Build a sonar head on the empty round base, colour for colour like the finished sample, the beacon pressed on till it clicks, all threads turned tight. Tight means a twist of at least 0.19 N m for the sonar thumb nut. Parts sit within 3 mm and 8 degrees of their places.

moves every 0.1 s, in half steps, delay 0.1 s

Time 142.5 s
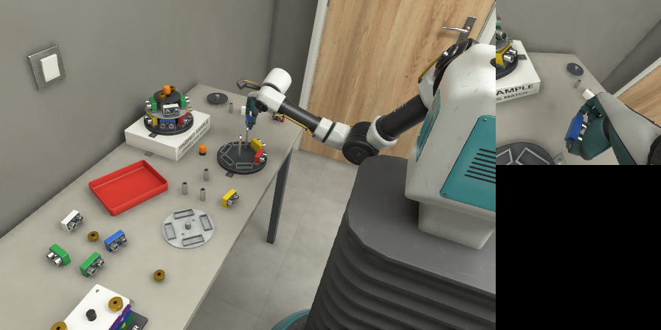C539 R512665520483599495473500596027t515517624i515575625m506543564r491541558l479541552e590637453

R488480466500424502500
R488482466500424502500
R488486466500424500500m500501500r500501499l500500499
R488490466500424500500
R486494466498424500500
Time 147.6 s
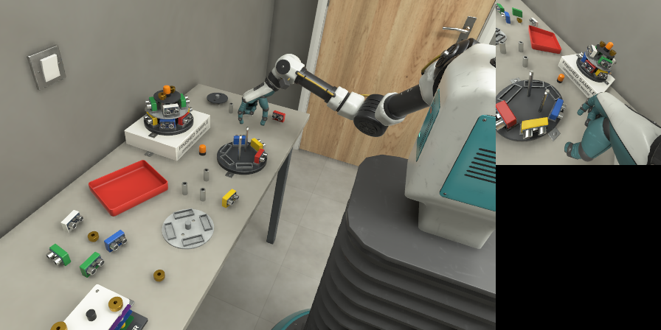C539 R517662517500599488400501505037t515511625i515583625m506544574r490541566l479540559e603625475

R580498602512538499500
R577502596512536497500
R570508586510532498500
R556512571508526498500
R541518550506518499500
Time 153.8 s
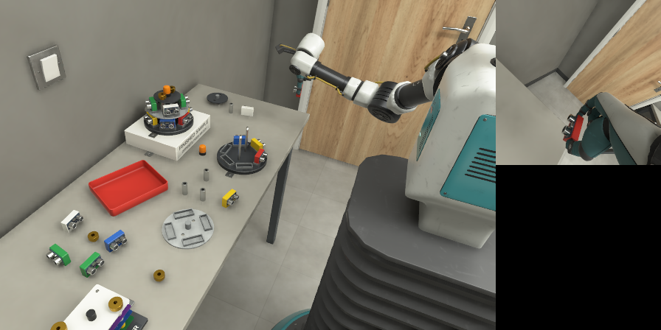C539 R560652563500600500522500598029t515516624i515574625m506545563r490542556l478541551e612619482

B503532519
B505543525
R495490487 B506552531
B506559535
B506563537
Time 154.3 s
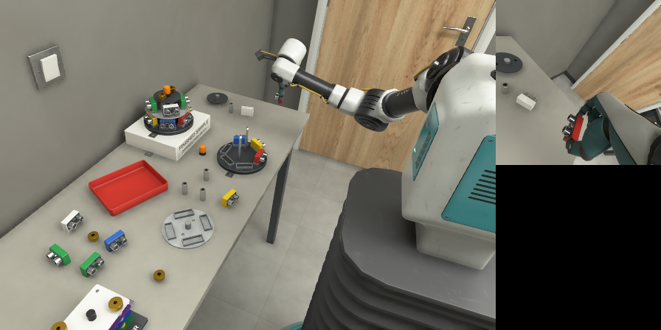C539 R537651543500600500514500599029t515516624i515574625m506545563r490542556l478541551e595619467

B506562537
B506560536
B505555533
Rt500512499r500501499l500501500 B505548529
B504538523
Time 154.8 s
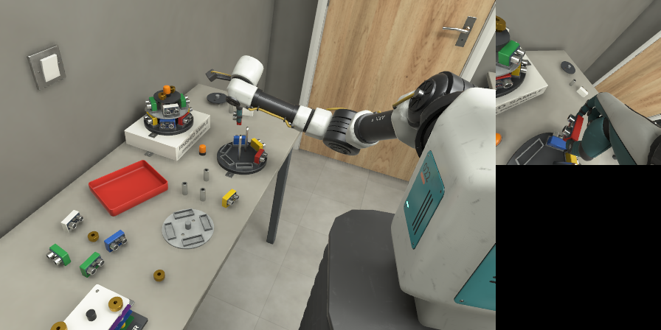C539 R501652503500600500501500600029t515516624i515574625m506545563r490542556l478541551e569619435

B503525515
B501512507
hold
hold
hold
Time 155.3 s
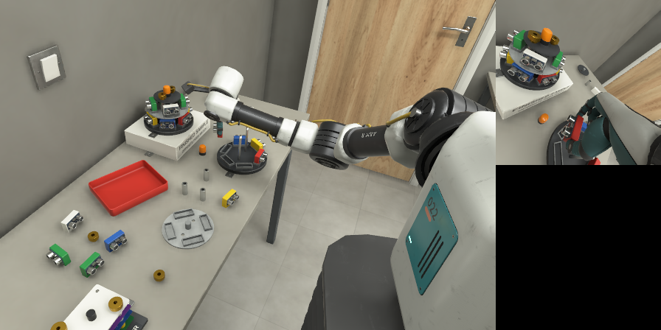C539 R489652487500600501496499600029t514515625i515573625m506545563r490543556l478542551e560619423

hold
hold
hold
hold
hold
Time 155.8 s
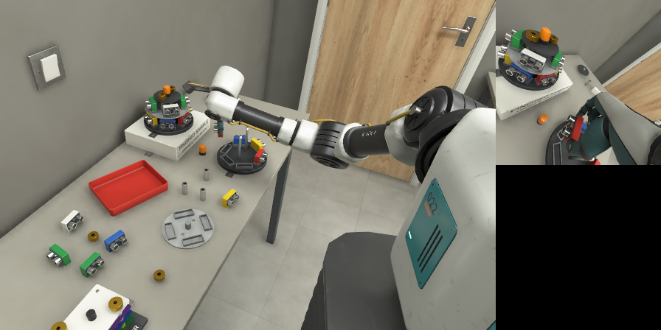C539 R489652487500600500496500600029t514515625i515573625m506545563r490543556l478542551e560619423

hold
hold
R504504501500508500500
R509514504500520500500
R513528511500532500500
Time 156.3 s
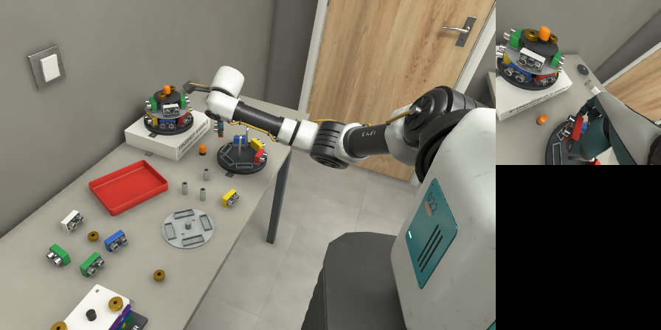C539 R489652488500600500498500600029t514515625i515573625m506545563r490543556l478542551e560619423

R516536517500540500500
R519542518500544500500
R518544516502542500500
R513542509502530500500
R507536502502516500500
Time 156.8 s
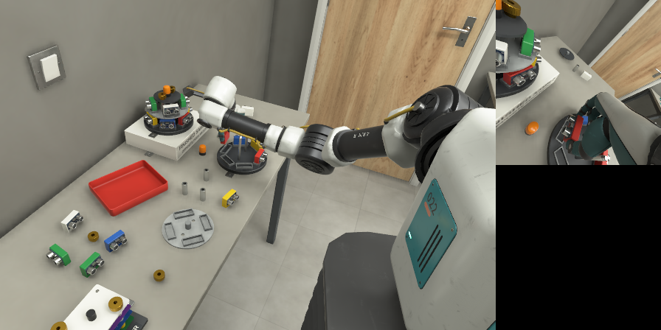C539 R493663492500600500531500595029t514516625i515573625m506545563r490543556l478542551e550620418

R504518499
R504504499500502500500
hold
hold
hold
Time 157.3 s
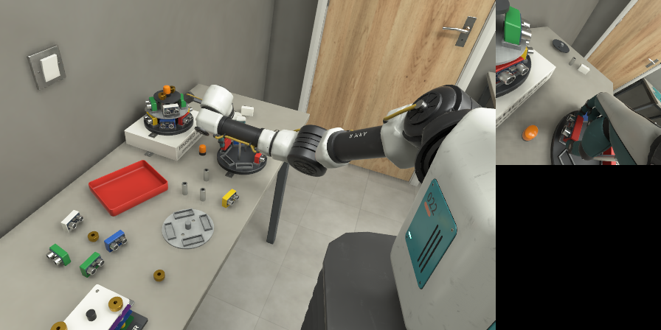C539 R494668493500600500538500592029t514516625i515573625m506545563r490543556l478542551e546619416

R503498495508504506500
R507500494515506513500
R509504494515504513500
R507504494511502510500
R503502495505500505500
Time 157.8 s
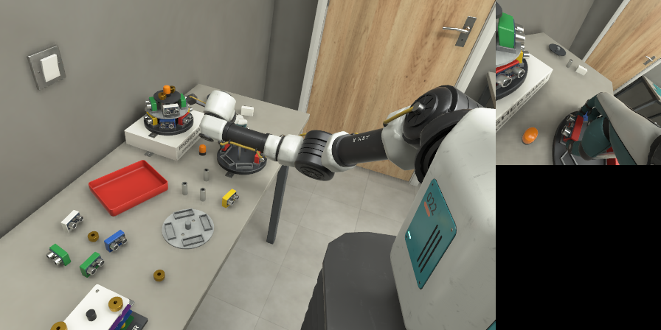C539 R494669493494600508541495591029t514516625i515573625m506545563r490543556l478542551e552623416

R501502496
R503500495
R504500493
R503500495495500495500
R500502500490500492500
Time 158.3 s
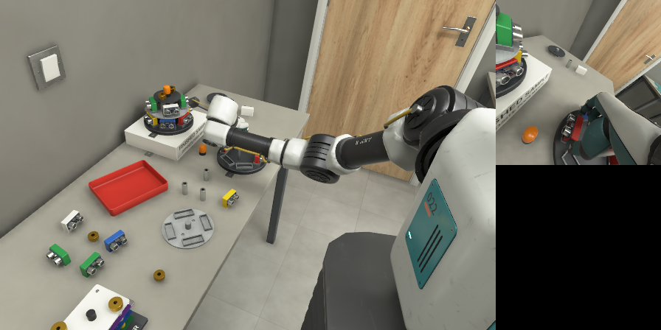C539 R495670492492599510541494591029t514516625i515574625m506545563r490543556l478542551e554624415

R497504503487500491500
R497506503487500491500
R497504503490500492500
R498500500493500496500
hold
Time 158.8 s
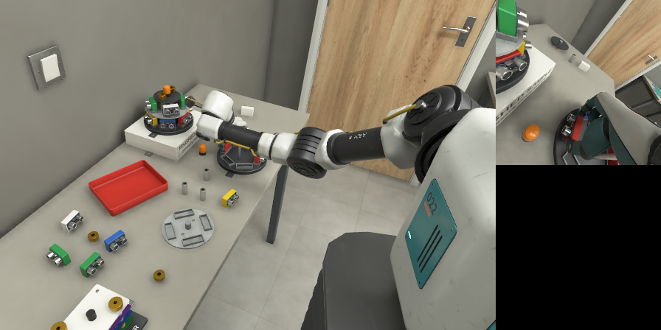C539 R494672493499600500541500591029t514516625i515574625m506545563r490543556l478542551e545620415

R501496498
hold
hold
hold
Rt501506499i501494499
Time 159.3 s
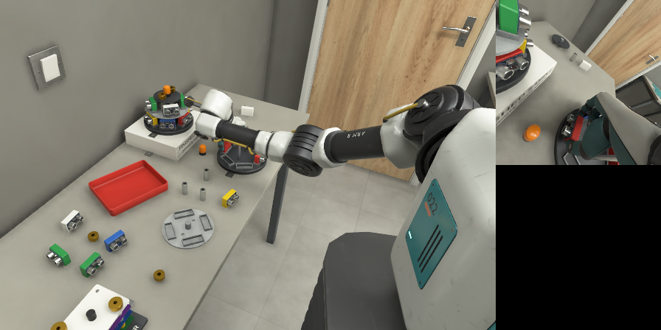C539 R494672493500600499541501591029t514516625i515574625m506545563r490543556l478542551e544619415

Rt501500500i500499500
Rt500498500i500502500
Rt500496500i500504500
Rt500494500i500508500m500499503r500499502l500499501
Rt500496500m500499506r500498506l501498505
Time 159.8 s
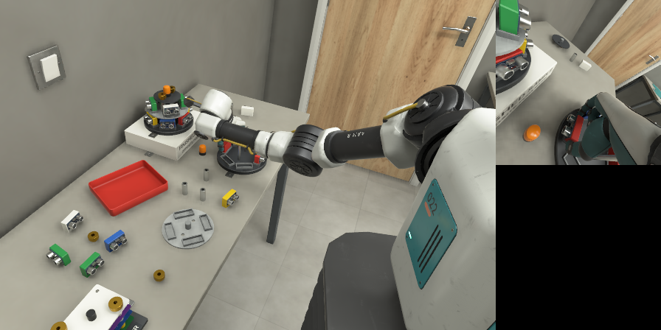C539 R494672493500600499541501591033t514513625i515576626m506545563r490543556l478542551e544619415

Rt501499500i500504500m500500506r500499505l500499503
Rt501501500m500500506r500499503l501499505
R503486495m500500505r500500502l501499504
R501472496500498498500t500501500r500500502
R494456485500490498500m500500502r500500502l500500502
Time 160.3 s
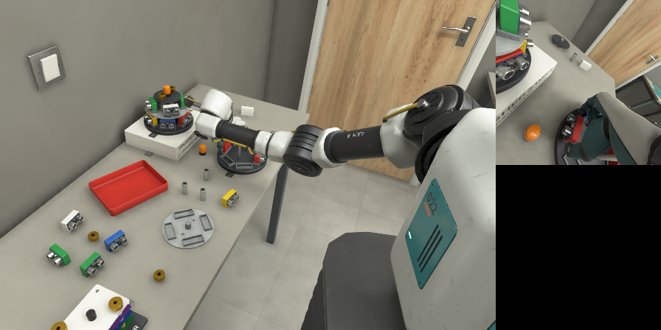C539 R494672493500600499541501591038t515510625i515583626m506544572r490540562l479540557e544619415

R484448469499476496500r500500502l500500501
R474448451499462494500r500500502
R462450435498450492500r500500502
R455458425500442490500
R451466419499436488500
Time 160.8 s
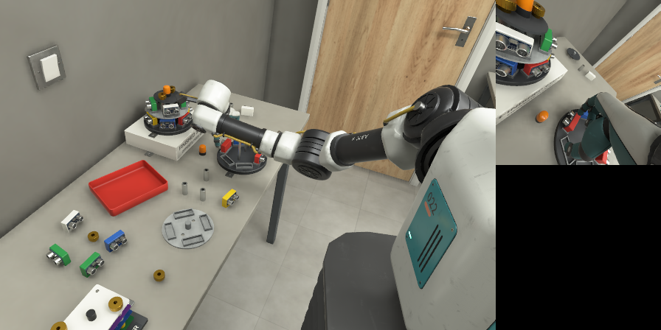C539 R487660482506600499512500599038t515511625i515583626m506544574r490540565l479539559e550623414

R450472415501434487500
R452474415502434489500
R452480413503432489500
R450482415503434489500
R450486413506434490500
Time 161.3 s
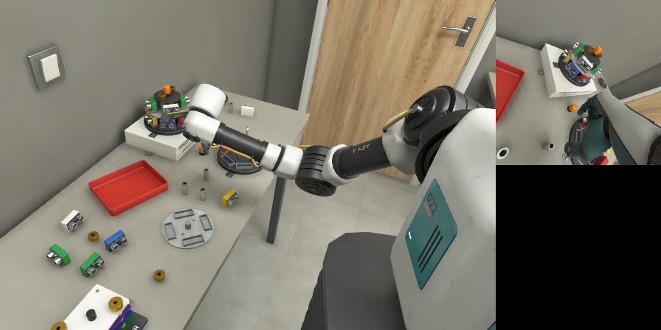C539 R476654463514599506460500591038t515511625i515583626m506544574r490540566l479539559e551629408

R452486413506434492500
R454490412508432492500
R454492414509434494500
R452494415509434496500
R452494415511432495500
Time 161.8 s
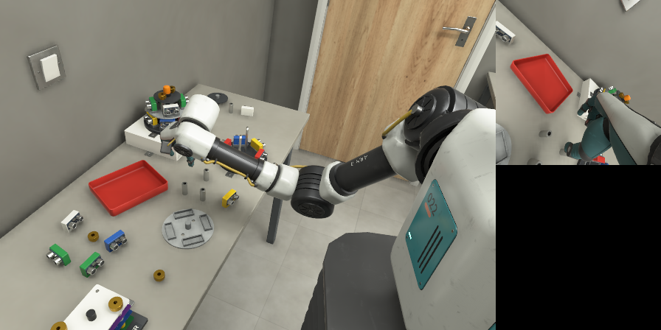C539 R463652442514597522415500553038t515511625i515583626m506544574r490540566l479539559e548635396

R454496414512432497500
R456500412512434499500
R456504414510434500500
R457506416511432502500
R457508416511432503500
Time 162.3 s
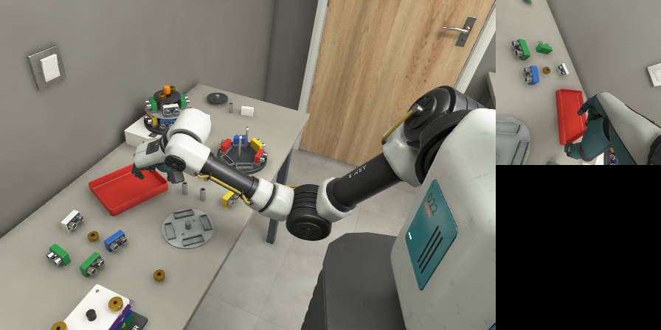C539 R451652420499593536400500496038t515511625i515583626m506544574r490540566l479539559e544638383

R457512416511434503500
R457516418510434506500
R458522422510436506500
R464532430508442506500
R469538442506452507500
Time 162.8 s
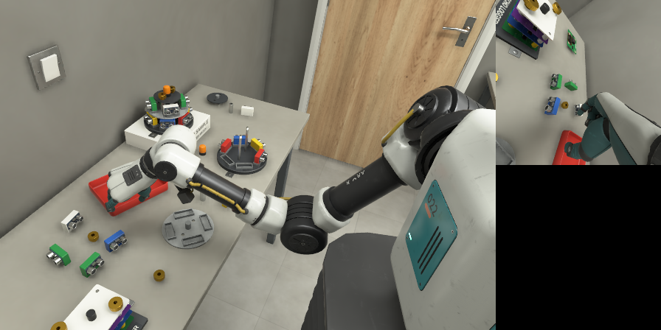C539 R438656399473589537420500441038t515511625i515583626m506544574r490540566l479539559e540637375

R479540458503466505500
R490538476503480503500
R498528490
R501512496500496500500
R501500498
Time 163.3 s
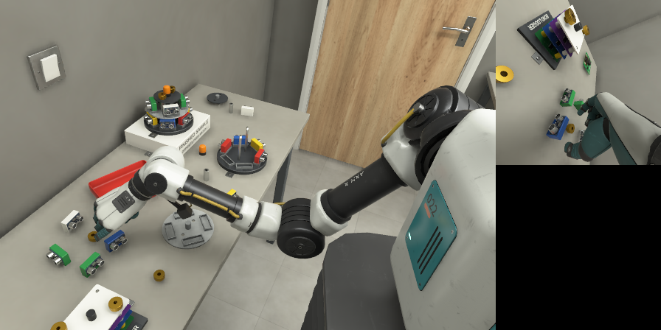C539 R433666390461587531438500421038t515511625i515583626m506544574r490540566l479539559e538637372

hold
hold
R499510502t500497500i500503500
R498522507
R499532506
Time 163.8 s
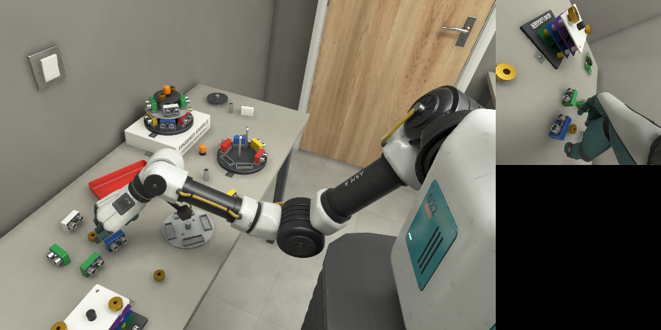C539 R432669390461587530439500421040t515510625i515584626m506544574r490540566l479539559e538637373

R500532502500500502500
R501528498
R501518498
R501508498
hold
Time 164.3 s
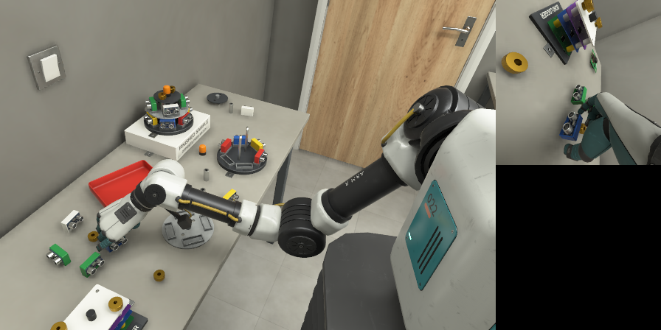C539 R432676391460587530439500421042t515508625i515585626m506544574r490540566l479539559e539637373

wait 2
Rt500504500i500496500
hold
Rt500504500i500496500
Rt500503500i500495500
Rt500503500i500495500
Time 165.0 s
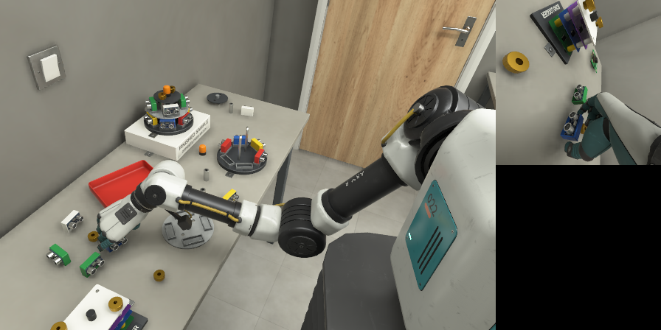C539 R432676391460587530439500421036t515512625i515582626m506544574r490540566l479539559e539637373

Rt500503500i500495500
Rt500504500i500494500
Rt500504500i500494500
Rt500501500i500498500
Rt501506499i501494499m500500499r500500499
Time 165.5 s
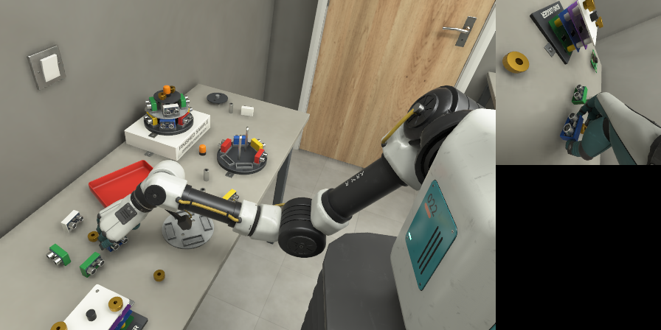C539 R432676391460587530439500421030t515515625i515575626m506544574r490540566l479539559e539637373

Rt501511498i501490498m500500497r500500497l500500497
Rt501512498i501489497l501500497
R504488499t501513498i501487497m500500497r500500497
R507474502m500500497r500500497l501501498
R515462513500504500500i501488498m500500497l500500498
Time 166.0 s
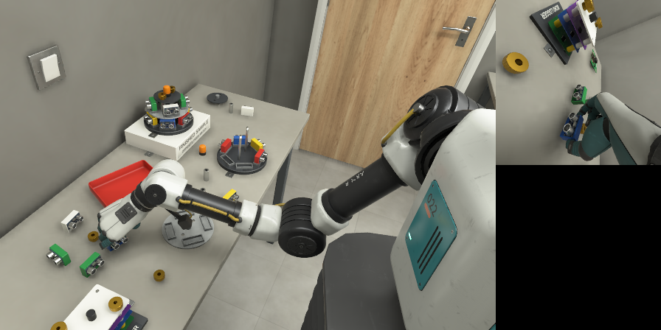C539 R432675391460587530439500421028t515516624i515574625m506544570r490540562l479539556e539637373

R528456530500512500500m500500497r500500497l500500498
R544454547500518500500m500500497l500500498
R558452562500522500500m500500497r500501497l500501498
R561452565500524500500
R555458559500522500500m500500497l500501498
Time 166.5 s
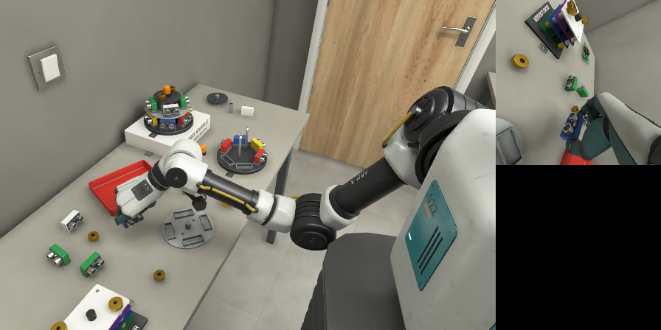C539 R442664403465587535429500430028t515516624i515574625m506544565r490541558l479540553e546640380

R544466547500518500500t500512498m500501498r500501499
R533474535500514500500
R519482520
R508492506502504500500r499501499l500501500
hold
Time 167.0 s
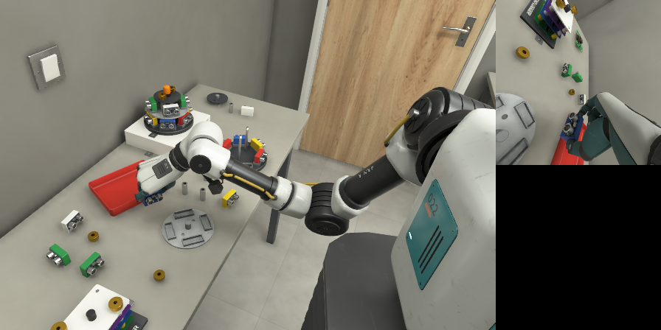C539 R451658413469587539421499439029t515516624i515574625m506545563r490542557l478541551e556640390

hold
R501496498
B500500499
B500496490
B499490473
B497484456
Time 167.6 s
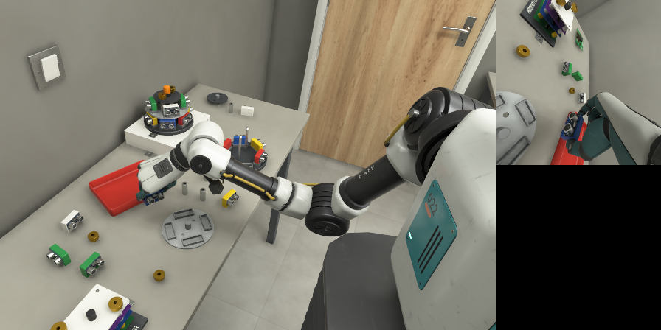C539 R452658414470586540420500440029t515516624i515574625m506545563r490543556l478542551e556640391

B496480444
B496478441
B497479443
B497484453
B498490468
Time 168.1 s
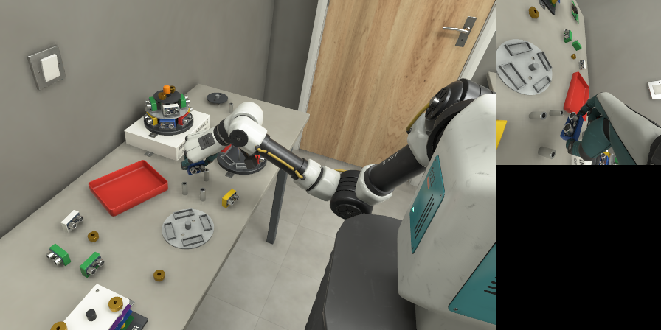C539 R480658451479587545409500459029t515516624i515574625m506545563r490543556l478542551e578640405

hold
hold
hold
hold
hold
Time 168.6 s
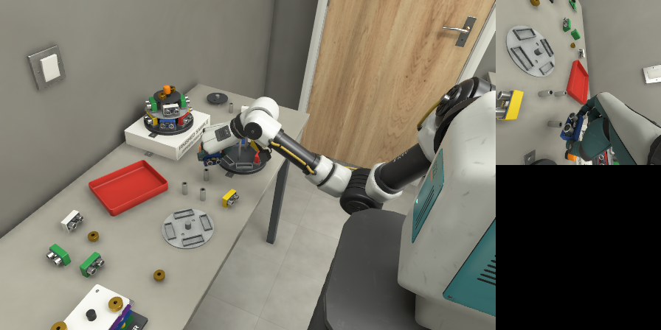C539 R485658454481586546408500462029t515516624i515574625m506545563r490543556l478542551e580640405

hold
hold
hold
R501496498
R512498505500504500500
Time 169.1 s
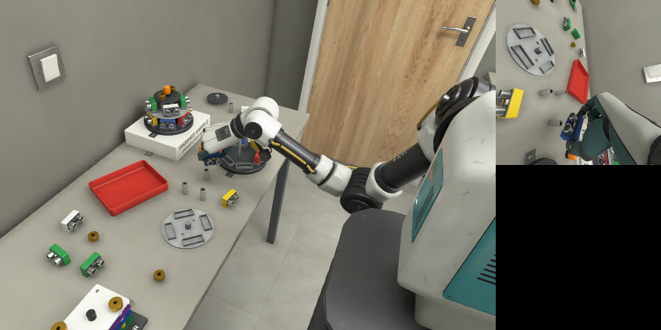C539 R485658455481587546407500462029t515516624i515574625m506545563r490543556l478542551e580640406

R526502514500508500500
R541506525500512500500
R554508534500516500500
R566512542500520500500
R573516546500524500500
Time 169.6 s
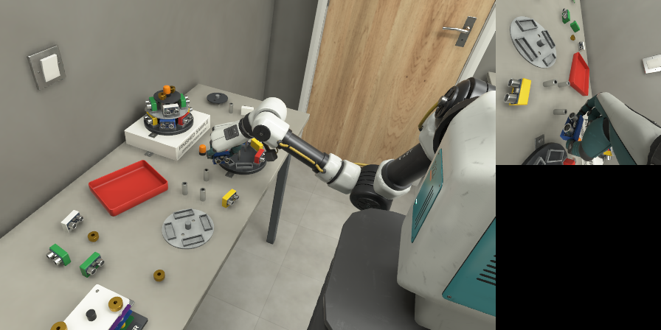C539 R493660460485587547405500470029t515516624i515574625m506545563r490543556l478542551e588640410

R570520543502522500500
R558522535502518500500
R536524522500512500500
R519524512500506500500
R507516502
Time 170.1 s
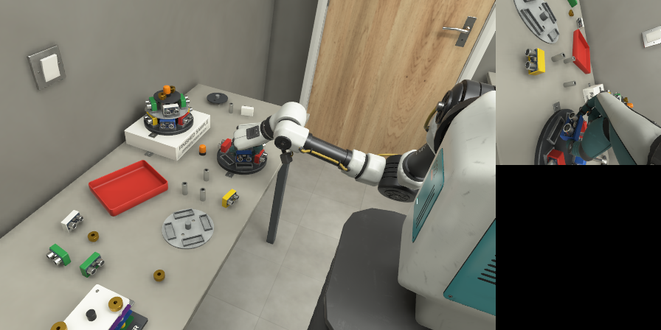C539 R509667471493587549401500487029t515516624i515574625m506545563r490543556l478542551e606636416

hold
hold
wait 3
R498498499
hold
Rt499512498i502487498
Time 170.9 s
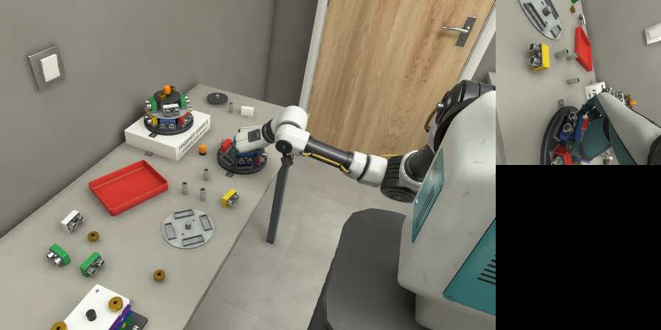C539 R509668471493587550401500487029t515516624i515574625m506545563r490543556l478542551e606636416

hold
hold
R501500496512502507500
R502504493522502513500
R504508491522502513500t502513499i501488498
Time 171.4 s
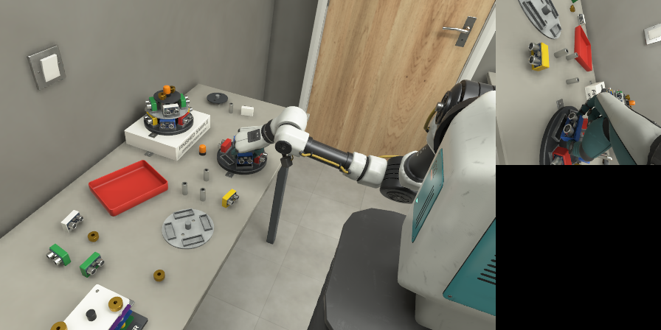C539 R509668471492585552401498487029t513516624i515574625m506545563r490543556l478542551e606637415

R502506493517500510500
R501506496510500506500
R501504496
R503502495
R506500492
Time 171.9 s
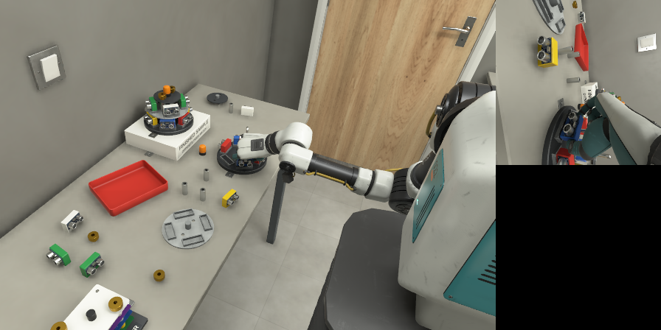C539 R510670471486577562401492487028t514516624i515574625m506545563r490543556l478542551e610640408

R503500495493500496500
R499502502484500492500
R496502507481500488500
R496504507481500488500
R495504505485500491500
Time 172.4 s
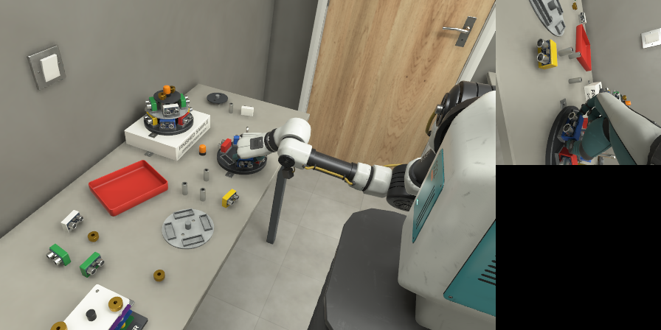C539 R510672471490583555401496488028t514517624i515575625m506545563r490543556l478542551e608638412

R497500503491500496500
R498498500495500497500
hold
Rt502512498
hold
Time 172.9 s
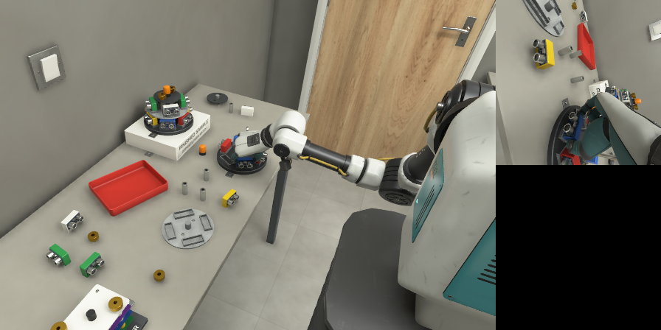C539 R509673472494587548401500488028t514517624i515575625m506545563r490543556l478542551e605637414

hold
Rt501506499i501493499
Rt499500500i500501500
Rt500498500i500502500
Rt500496500i500504500
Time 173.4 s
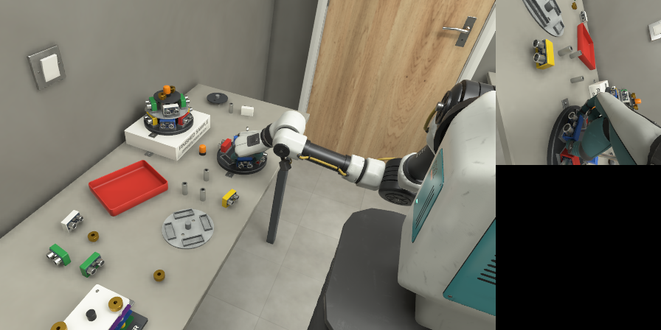C539 R509673472494587548401500488030t514515624i515576626m506545563r490543556l478542551e605637414

Rt500494500i500507500m500499503r500499502l500499501
Rt501496500m500499506r500499504l501498505
Rt501499500i500503500m500500506l500499503
Rm500500506r500499506l501498503
R499488496m500500505l501498503
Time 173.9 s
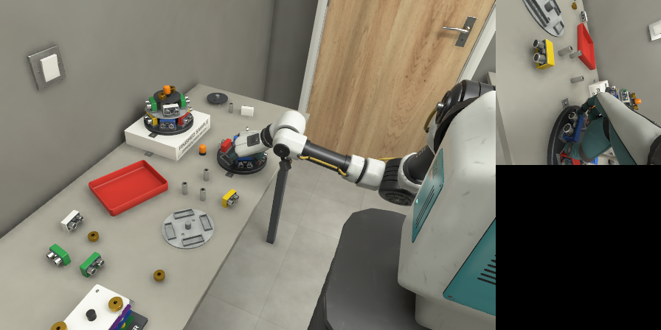C539 R509673472494587548401500488038t515511624i515583626m506544569r490541560l478540555e605637414

R499472494500498500500r500499505
R497456480500488500500m500500502r500500502
R492450459500474500500r500500502l500500502
R488454433502460500500
R483466412502446500500
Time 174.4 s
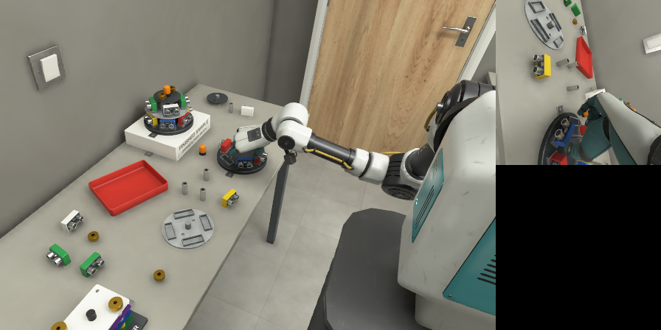C539 R508663464486587547404500472037t515511624i515583626m506544574r490540566l478538559e608635418

R480482400500436500500
R477494397500432500500l501501501
R478504402500436500500
R479512415499444502500
R484518436498458500500
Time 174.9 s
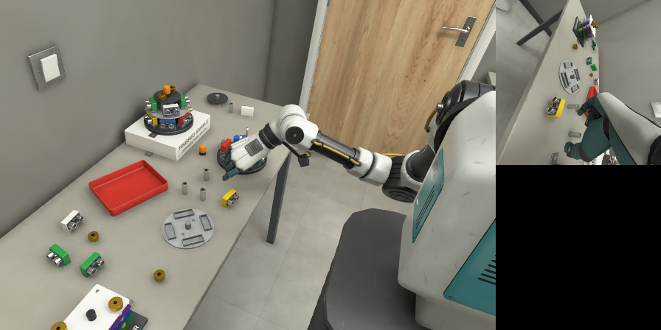C539 R502662441465586536430501429037t515511624i515583626m506544574r490540566l479539560e607636416

R490524457500472500500
R494520475500484500500
hold
hold
hold
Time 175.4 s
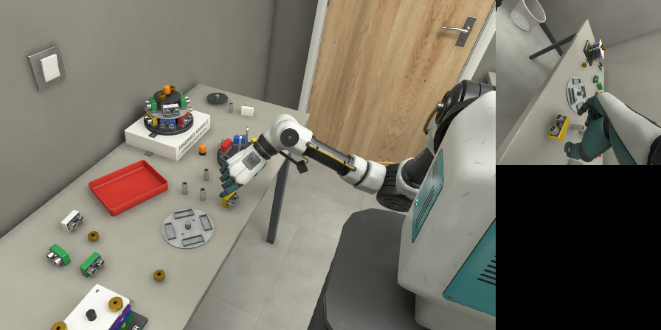C539 R500667433458586528444500417037t515511624i515583626m506544574r490540566l479539560e603639411

hold
R499510502500498500500t500497500i500503500
R498522507500494500500
R497532505
R499534502
R500528498
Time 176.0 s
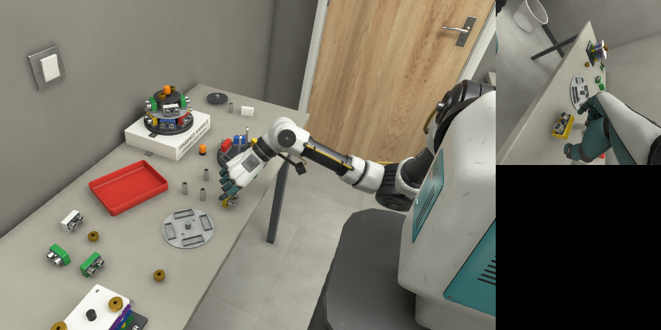C539 R500671434458586527446500416041t515509624i515585626m506544574r490540566l479539560e602639411

R501518496
R501508498
hold
R500498498
hold
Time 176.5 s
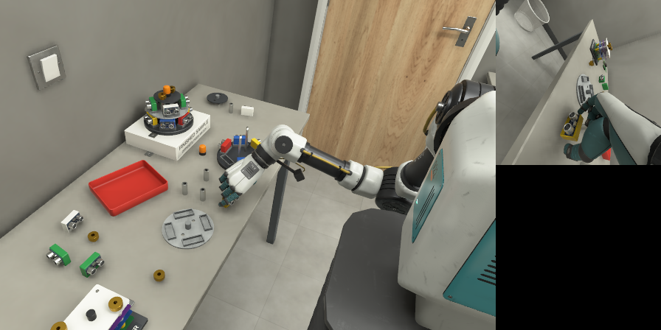C539 R500676434458586527446500416041t515508624i515585626m506544574r490540566l479539560e602640409

hold
Rt500506500i500496500
hold
Ri500496500
Rt500504500i500495500
Ri500495500
Rt500503500i500495500
